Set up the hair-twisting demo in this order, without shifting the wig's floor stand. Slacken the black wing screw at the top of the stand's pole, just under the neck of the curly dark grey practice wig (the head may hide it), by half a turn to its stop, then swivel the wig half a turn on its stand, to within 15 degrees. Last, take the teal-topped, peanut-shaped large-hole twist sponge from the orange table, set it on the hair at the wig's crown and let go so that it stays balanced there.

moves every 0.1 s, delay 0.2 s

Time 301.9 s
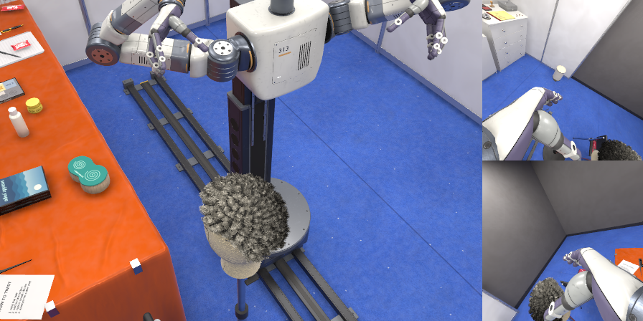C548 R467661472556546431423498436096t515488623i521606624m504606625r487607622l472604602e402697539 L602662487447555435415468543096t515512623i521394624m504394625r487393622l472396602e656677573

hold
R500497500 L500497500
R500490500e500490500 L500491500e500491500
R500481500e500481500 L500481500e500481500
R500475500e500475500 L500474500e500474500
R500473501e500473500 L500472501e499473499
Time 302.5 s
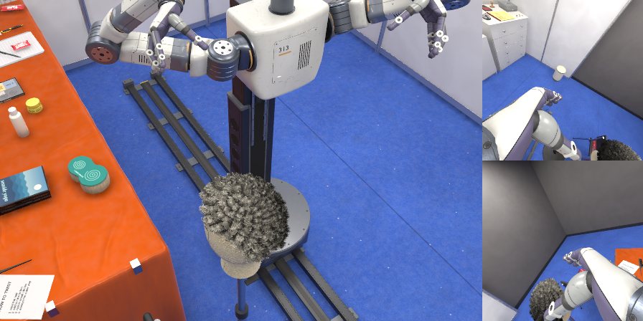C548 R467658472556546431423498436096t515488623i521606624m504606625r487607622l472604602e402696539 L602660487447555435415468543096t515512623i521394624m504394625r487393622l472396602e656676573

R500473500e500474500 L500473500e499474500
R500479500e500478500 L500479500e501478500
R500488500 L500488499e501485501
L500496500
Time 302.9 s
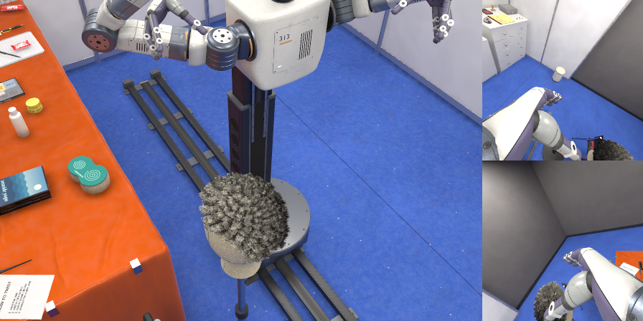C548 R467648472556546431423498436096t515488623i521606624m504606625r487607622l472604602e402685539 L602649487447555435415468543096t515512623i521394624m504394625r487393622l472396602e656666572

hold
hold
hold
hold
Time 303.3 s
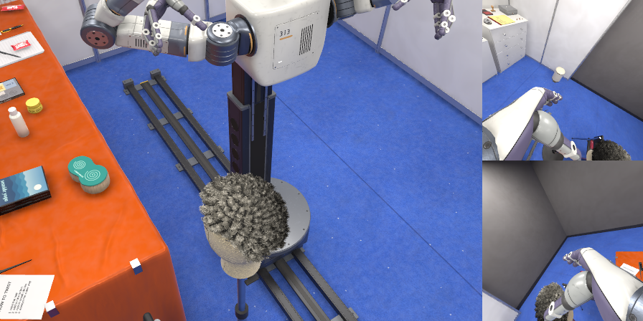C548 R467646472556546431423498436096t515488623i521606624m504606625r487607622l472604602e402682539 L602647487447555435415468543096t515512623i521394624m504394625r487393622l472396602e656663573

hold
B502500496
B506500490
B511500483
B515500477
B520500470
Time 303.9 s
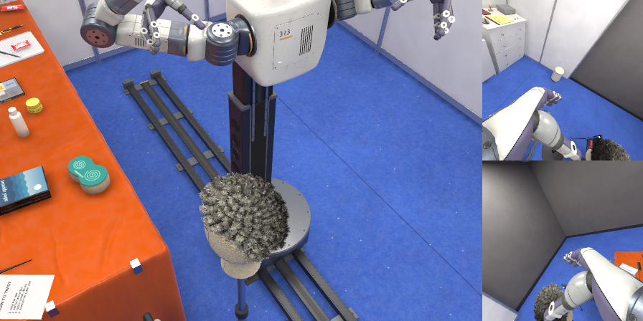C548 R465646473555546430422498438096t515488623i521606624m504606625r487607622l472604602e402682540 L601647485446554436416468544096t515512623i521394624m504394625r487393622l472396602e656663570

B524501464
B528502458
B533503453
B538505447
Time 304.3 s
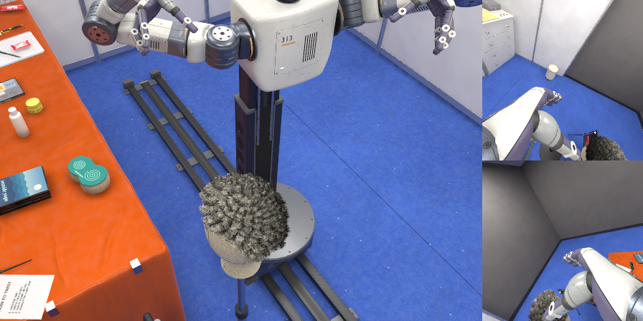C548 R460646470548546425416498445096t515488623i521606624m504606625r487607622l472604602e403682544 L596647470440555441421468552096t515512623i521394624m504394625r487393622l472396602e659663553

B542507443
B547509438
B551512433
B554516430
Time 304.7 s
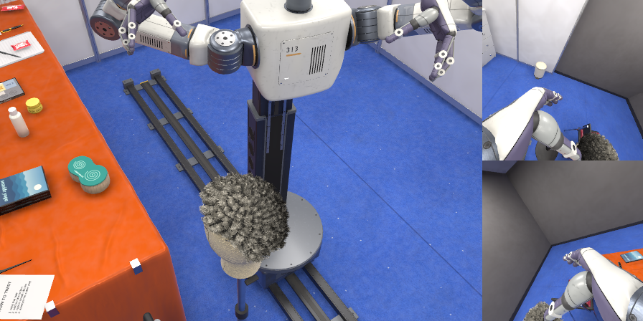C548 R453646469536546419409498459096t515488623i521606624m504606625r487607622l472604602e407682550 L588647448432555452430468564096t515512623i521394624m504394625r487393622l472396602e662663521

B558521425
B561525422
B563529419
B564535417
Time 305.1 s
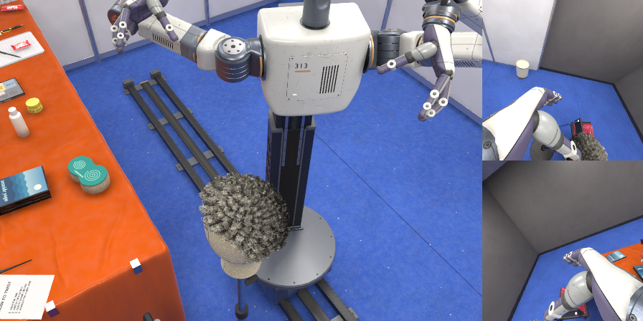C548 R448646468518546413402498479096t515488623i521606624m504606625r487607622l472604602e420682556 L576647419423555467444468577096t515512623i521394624m504394625r487393622l472396602e664663476

B563540416
B562545415
B559548415
B556552415
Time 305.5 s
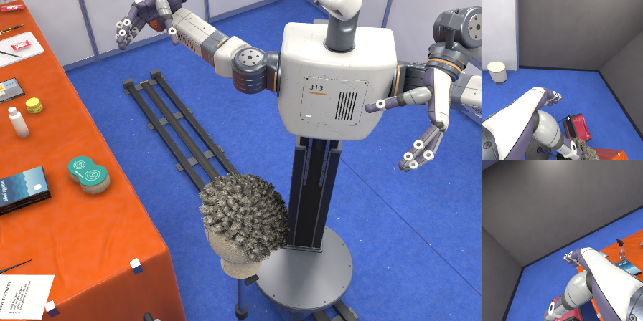C548 R450646468497546411400498503096t515488623i521606624m504606625r487607622l472604602e442682561 L562647390417555486464468588096t515512623i521394624m504394625r487393622l472396602e660663425

B554556414
B549558415
B544559416
B539560418
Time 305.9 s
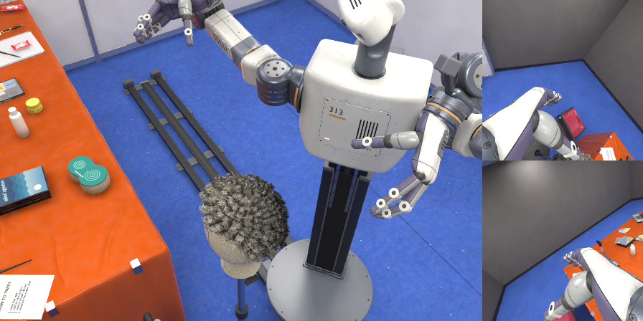C548 R459646470475546415404498527096t515488623i521606624m504606625r487607622l472604602e473682562 L549647367417555507487468594096t515512623i521394624m504394625r487393622l472396602e651663377

B534559420
B528558423
B523555427
B519551432
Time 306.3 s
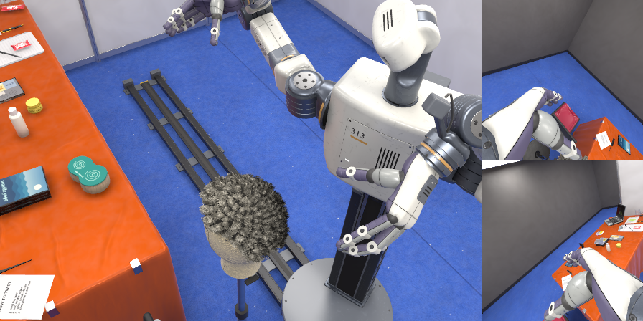C548 R475646474455546423413498549096t515488623i521606624m504606625r487607622l472604602e510682559 L537647353421555527510468594096t515512623i521394624m504394625r487393622l472396602e638663338

B514548436
B510544440
B508541443
B506536449
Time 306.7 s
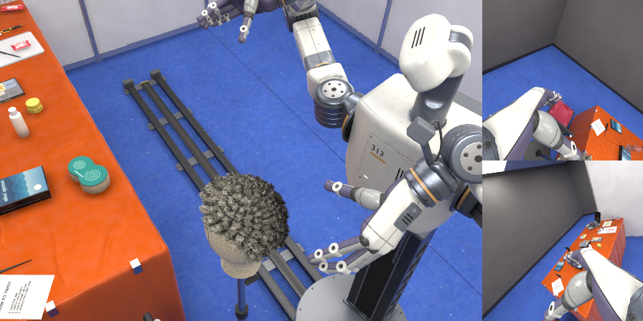C548 R491646478441546433424498565096t515488623i521606624m504606625r487607622l472604602e543682555 L529647348427555542528468591096t515512623i521394624m504394625r487393622l472396602e624663312

B504531455
B502526461
B501522467
B500517473
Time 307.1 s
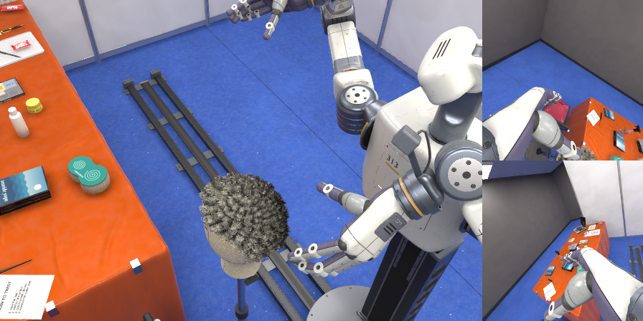C548 R506646482432546443434498575096t515488623i521606624m504606625r487607622l472604602e569682550 L524647348434555552541468586096t515512623i521394624m504394625r487393622l472396602e612663297

B500513479
B500509486
B500505493
hold
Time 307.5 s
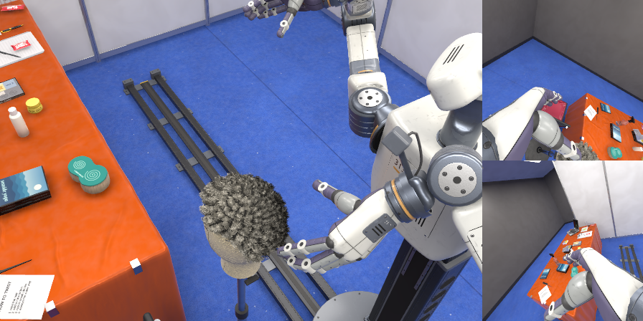C548 R514646485428546448440498580096t515488623i521606624m504606625r487607622l472604602e583682547 L522647349438555556547468582096t515512623i521394624m504394625r487393622l472396602e605663291

hold
R499500501
hold
hold
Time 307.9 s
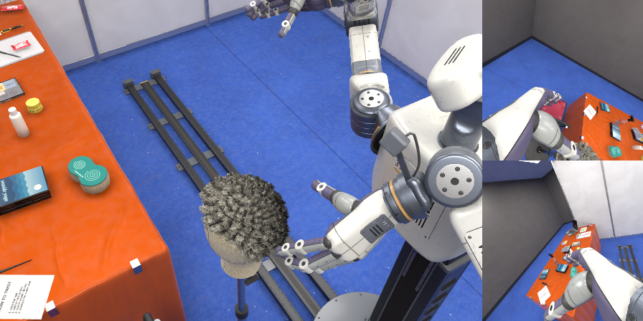C548 R514646485428546448441498580096t515488623i521606624m504606625r487607622l472604602e585682546 L522647349438555557548468582096t515512623i521394624m504394625r487393622l472396602e604663290

hold
hold
hold
hold
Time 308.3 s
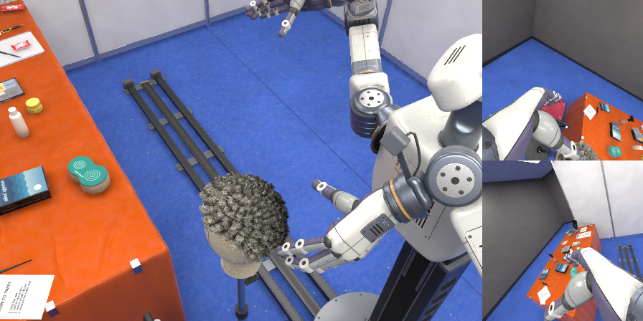C548 R514646485428546448441498580096t515488623i521606624m504606625r487607622l472604602e585682546 L522647349438555557548468582096t515512623i521394624m504394625r487393622l472396602e604663290

R488504494499497498500 L498507501501500499500t500495501i500505501m500506500r500506500l500504502
R475509487498493496500 L497515501503501498500t500489501i500512501m500512500r500512500l500509505
R460517479498488492500 L495522500505501496500t500487501i500514501m500512500r500512500
R451523476498486489500 L493525500506501496500t500487500i500511500m500512500r500512500l501506503
R447529475497484486500 L492529501506501495500t500488500i500511500m500512500r500512500l501509503
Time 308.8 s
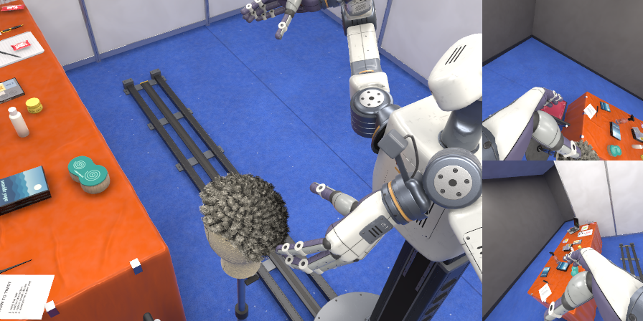C548 R511648483431547445438500578096t515488623i521606624m504606625r487607622l472604602e582682546 L522649350439554558547467582092t515507624i521401626m504400625r488399622l472400604e604664290

R450532478497485485500 L493533502506502495500t500488500i500511500m500512500r500512500l501510502
R455534481497485484500 L494534504507502495500t500487500i500511500m500512500r500512500l500511501
R459536483498485484500 L495534504507502495500t500489500i500512500m500512500r500512500l500513500
R461538483498485484500 L495534504507502495500t500490500i500512500m500512500r500512500l500512500
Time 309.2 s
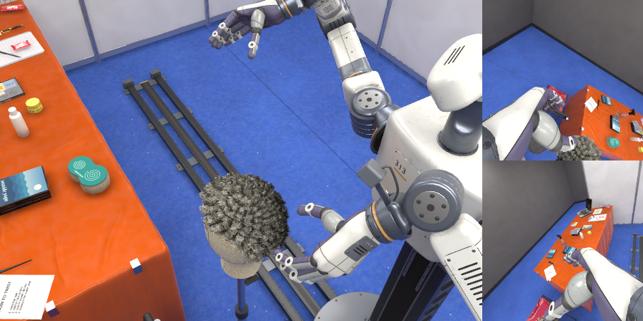C548 R493658474452555431425514564096t515488623i521606624m504606625r487607622l472604602e566683545 L519660350443553563546458578060t515491624i521416626m504415625r488415622l473412609e603670288

R463540484498486485500 L495535504507501495500t500491500i500513500m500512500r500512500l500513500
R465543484497485485500 L495536505508501495500t500491500i500506500m500507500r500507500l500511500
R467545484497485485500 L496536505508501495500t500492500i500506500m500505500r500505500l500505500
R470547484496484485500 L497536505508502494500t500496500m500503500r500503500l500503500
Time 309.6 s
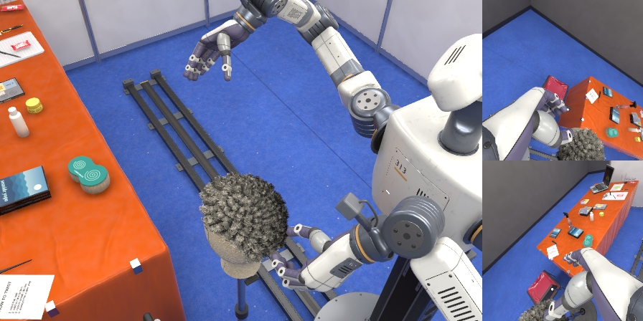C548 R479672467479560423418533548096t515488623i521606624m504606625r487607622l472604602e552686543 L517673352448551569545448572032t515478625i521431626m504431625r488430622l473427609e603678286

R472549483495484486500 L497535505507501495500t500500499m500501500e503516496
R474552483494485487500 L497534505507501495500t500494498i500504498m500503499e502517497
R475555482492485488500 L498535506507501495500t500498500i500500499m500501500e502518497
R477558481491486490500 L498536506508501495500i500499500
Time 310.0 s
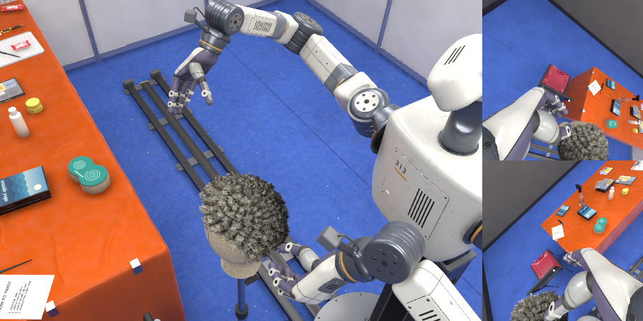C548 R468690460508557418419551528096t515488623i521606624m504606625r487607622l472604602e541691539 L516687354453546575542437565020t515471624i521437626m504436625r488436622l473434609e603685284

R479559480489487491500 L498535505508501495500
R481560480488490493500 L498535505508500495500
R483560480487492494500 L499535505507500495500
R485561481487495496500 L499536505507500495500
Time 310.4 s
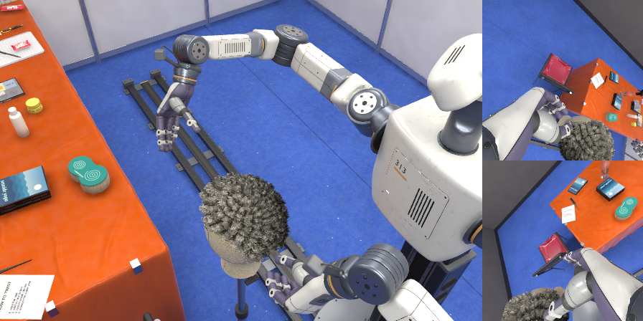C548 R460711453531544416424564505096t515488623i521606624m504606625r487607622l472604602e532698534 L515700357456542580539429558018t515469624i521437625m504437625r488436622l472434609e604693283

R488561482488498498500 L500535505507500495500
R490562483489502499500 L500535505508500495500
R493562484490505500500 L500535505507500495500
R496563485491507501500 L501536504507500495500
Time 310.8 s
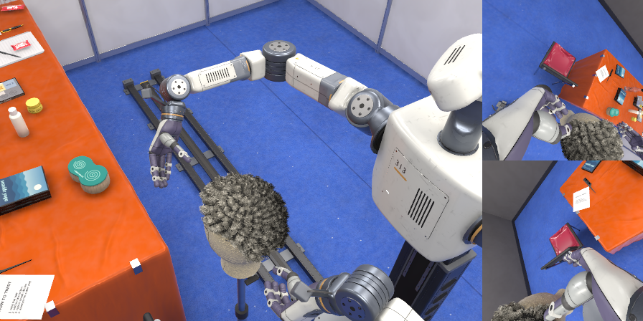C548 R454734445541527413428568488096t515488623i521606624m504606625r487607622l472604602e527708529 L515713359459536584534421551018t515469624i521437625m504437625r488436622l472434609e605701283

R498563488493509501500 L501535504507499495500
R502564490495511502500 L502536505507499495500e506516500
R505563492496513502500e507522498 L502536505507499496500
R510562493498514502500e510522499 L502535505507499496500
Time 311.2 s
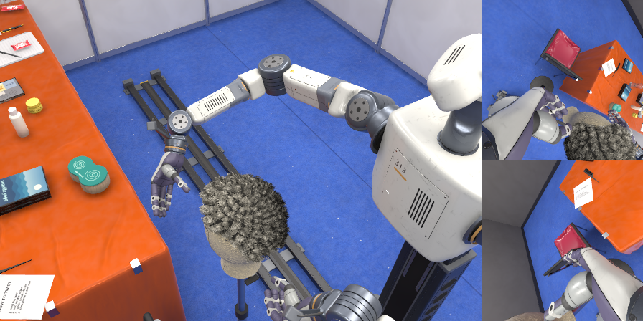C548 R452757439534516407427566485096t515488623i521606624m504606625r487607622l472604602e526718526 L515726361461531587528414543018t515469624i521437625m504437625r488436622l472434609e606708283

R515562495500515502500 L503536504507499496500
R520561497502516502500 L503535504506499496500
R525560499503516502500 L504536505506498495500
R530555501505517502500 L504535506506498495500
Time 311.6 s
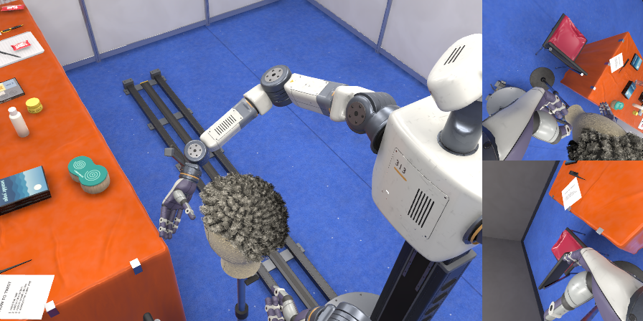C548 R454781437517514402423564496096t515488623i521606624m504606625r487607622l472604602e530727525 L516740363461525589523409535018t515469624i521437625m504437625r488436622l472434609e608715283

R536552503506518503500 L505535506506498496500
R543547504507518504500 L505535506506498496500
R549541505508518505500 L505535506506498496500
R554529505508518507500e537518506 L505535507506498496500
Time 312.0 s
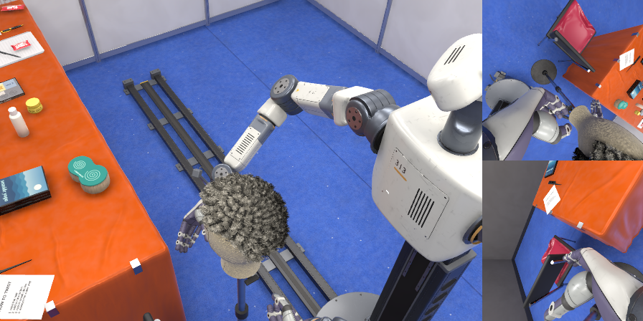C548 R464803437495519402423561516096t515488623i521606624m504606625r487607622l472604602e539737526 L517753365461520590516405528018t515469624i521437625m504437625r488436622l472434609e610722285

R557517505508518509500e539516506 L505534508506497496500
R557502504507517511500e546517505 L505534509506497496500
R556490503507517513500 L505534509506497496500
R552476501506516515500 L504533511506497497500
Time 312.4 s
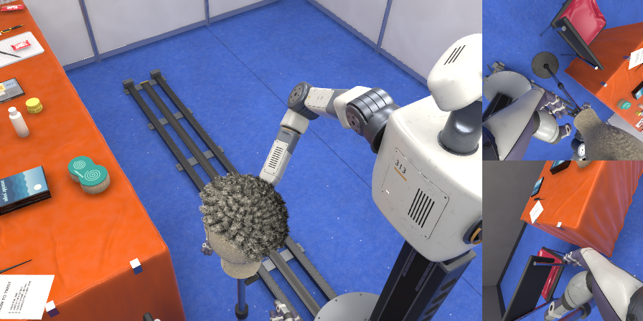C548 R483815439470528409424552540096t515488623i521606624m504606625r487607622l472604602e553744529 L519766367459514590511403520018t515469624i521437625m504437625r488436622l472434609e612729287

R549466499504514517500 L503532512507496497500
R544458497503513518500 L501530513507496497500
R540453495502512519500 L500528513507496497500e497515509
R536448493501511519500 L498523514506497497500e495513509
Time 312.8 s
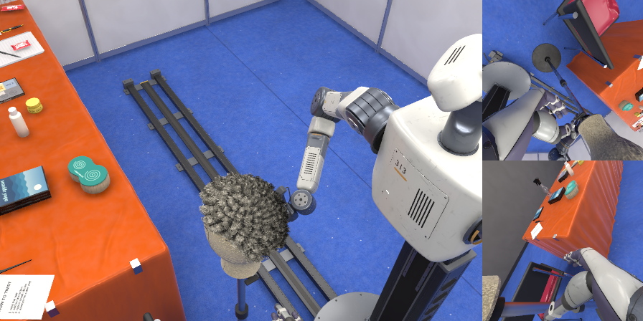C548 R503808440447528420427534559096t515488623i521606624m504606625r487607622l472604602e571749530 L521779372456509589506401512018t515469624i521437625m504437625r488436622l472434609e613736290

R533447491501509519500 L497517513505497498500
R530449490500508518500 L496513512505497498500
R525455490500507517500 L496510511504497499500
R516471493500504511500 L497507507
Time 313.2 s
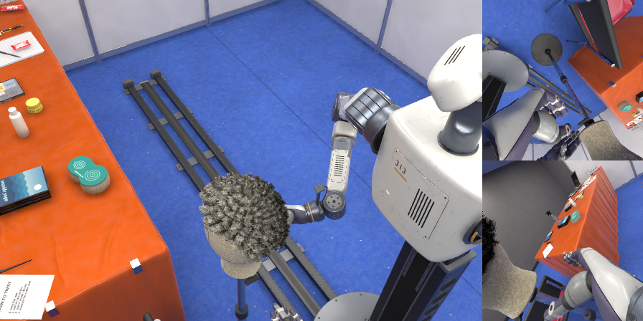C548 R517789438431515429431515571096t515488623i521606624m504606625r487607622l472604602e586752527 L520788377452503588501400504018t515469624i521437625m504437625r488436622l472434609e612742293

R506487496500501506500 L499503504501499499500
hold
R499501499
hold
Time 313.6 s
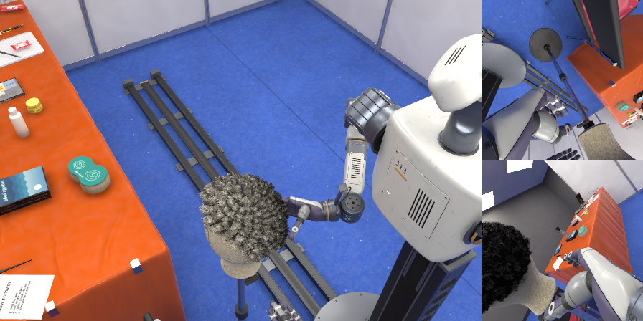C548 R524776436425505434434504575096t515488623i521606624m504606625r487607622l472604602e594755524 L519790380450500587500400500018t515469624i521437625m504437625r488436622l472434609e611745296

Rt500499500i500502500
Rt500493497i500508496m500504498r500502499
Rt500485492i500516491m500512493r500509495l500505497
Rt501480487i500521486m500518488r500513492l499509494
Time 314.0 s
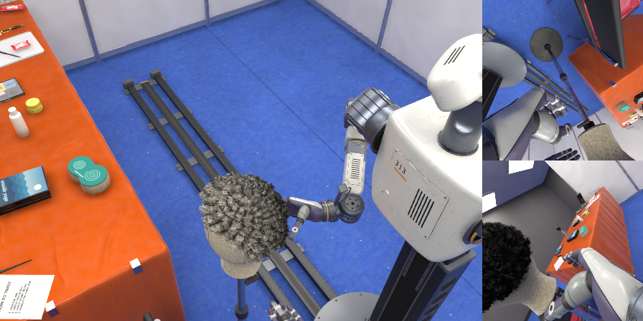C548 R524776436425504434434504575096t515488623i521606624m504606625r487607622l472604602e593755524 L519790380450500586500400500018t515469624i521437625m504437625r488436622l472434609e611745296

Rt500483487i500519485m500518486r500520486l498516486
Rm500512490l498516484
Rm500507494r500509492
Rt500498497r500504496
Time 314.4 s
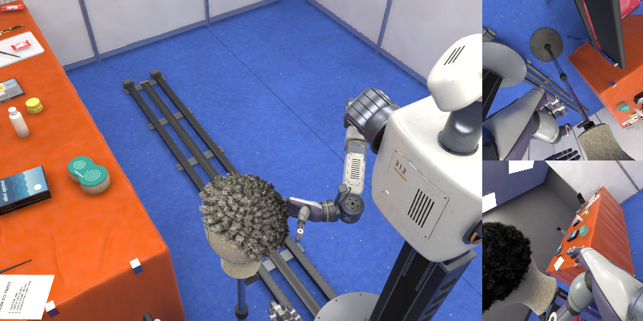C548 R524776436425504434434504575096t516469612i521625613m504624614r487621613l471613596e593755524 L519790380450500586500400500018t515469624i521437625m504437625r488436622l472434609e611745296

hold
R500496499500501501500l499503496 L494501507
R502490498500502504500l499503496 L483503521500500501500
R502488497500502505500 L476504532
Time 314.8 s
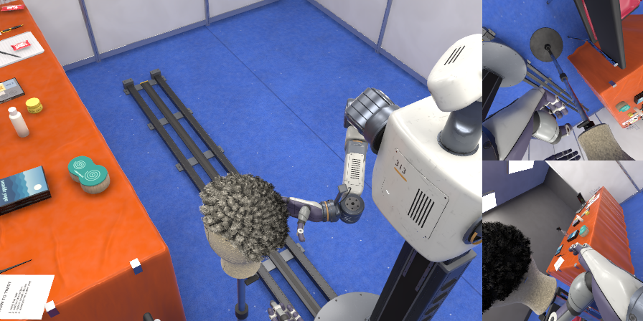C548 R524776436425504434434504575096t515464606i521630607m504630608r487630605l470622587e593755524 L519790380450500586500400500018t515469624i521437625m504437625r488436622l472434609e611745296

R501492498500501504500 L476503536
L481501531500499500500
R500500500 L486500524
L490499517
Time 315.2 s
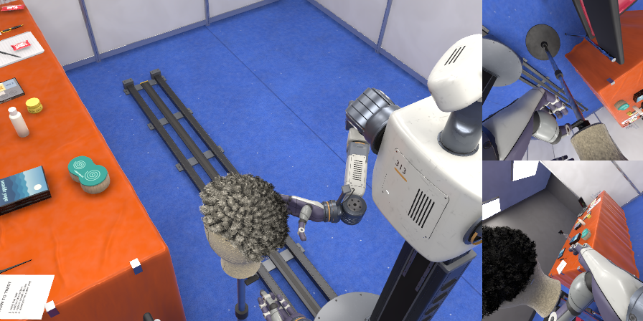C548 R524773435424501435435500576096t515463606i521630607m504630608r487631605l470623586e594756523 L512791389450500587501400500018t515469624i521437625m504437625r488436622l472434609e602748302

L493500511
L496500507
hold
hold
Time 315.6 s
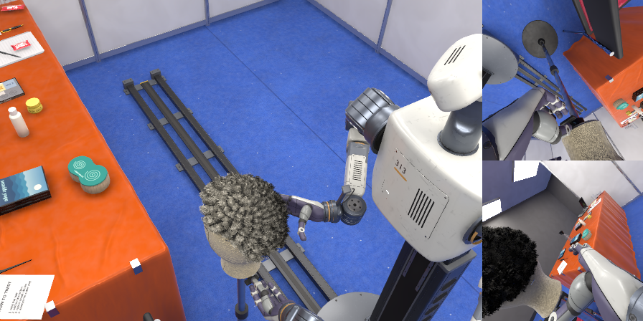C548 R524773435424500435435500576096t515463606i521630607m504630608r487631605l470623586e594756522 L507791397449499586501400500018t515469624i521437625m504437625r488436622l472434609e596750307

hold
L500500501t500495500i500505500m500505500r500505500l500505500
L500501502500499499500
L499501503t500495500i500505500m500505500r500505500l500505500
L499500503t500496500i500505500m500506500r500505500l500505500
